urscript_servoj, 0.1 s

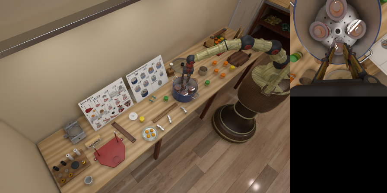R joints -45 48 21 52 0 58 94, 577 548 109, 0 1 -100, 76 65 1, 34. Torso joints 246. Base. Camera 42 1602 1435, 41 -40 -82, -69 -72 0
servoj([-0.7853, 0.8350, 0.3649, 0.9125, 0.0036, 1.0164, 1.6464])
rq_move(189)
set_torso([0.246])
set_base([0.000, 0.000, 0.0000])

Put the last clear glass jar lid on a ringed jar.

servoj([-0.7847, 0.8131, 0.3607, 0.9231, 0.0050, 1.0321, 1.6453])
rq_move(188)
set_base([0.000, 0.000, 0.0001])
